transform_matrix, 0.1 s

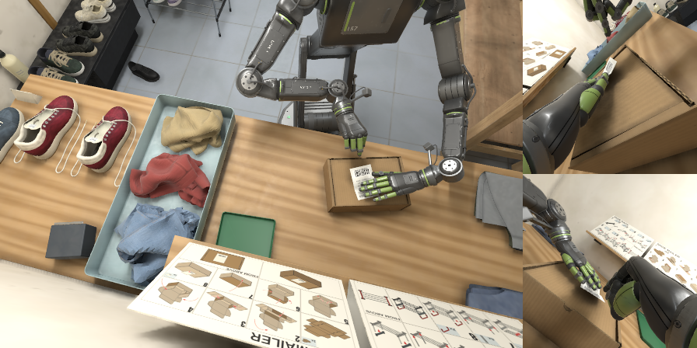R 500 -42 163, 65 18 -74, 72 18 67, 0, tips 21 44 81, 17 47 124, 6 43 74, -10 40 66, -22 39 60. L 603 59 57, 13 -31 -94, -2 95 -32, 27, tips 52 -105 74, 26 -141 100, 5 -153 102, -18 -145 97, -40 -123 85. Base. Camera 897 -375 1078, -34 0 -94, 4 100 -1
right matrix: -0.253 0.716 0.651 0.500 0.967 0.183 0.175 -0.042 0.006 0.674 -0.739 0.163; gripper: 0.000; thumb: 0.021 0.044 0.081; index: 0.017 0.047 0.124; middle: 0.006 0.043 0.074; ring: -0.010 0.040 0.066; little: -0.022 0.039 0.060
left matrix: -0.992 -0.021 0.128 0.603 -0.060 0.948 -0.313 0.059 -0.115 -0.318 -0.941 0.057; gripper: 0.027; thumb: 0.052 -0.105 0.074; index: 0.026 -0.141 0.100; middle: 0.005 -0.153 0.102; ring: -0.018 -0.145 0.097; little: -0.040 -0.123 0.085
base: 0.000 0.000 0.000

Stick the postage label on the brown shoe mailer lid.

right matrix: -0.253 0.716 0.650 0.515 0.967 0.182 0.176 -0.036 0.007 0.674 -0.739 0.149; index: 0.017 0.048 0.125; middle: 0.006 0.044 0.074; ring: -0.010 0.040 0.067
left matrix: -0.991 -0.021 0.129 0.604 -0.061 0.948 -0.312 0.064 -0.115 -0.317 -0.941 0.045; gripper: 0.028; thumb: 0.051 -0.105 0.074; index: 0.027 -0.144 0.096
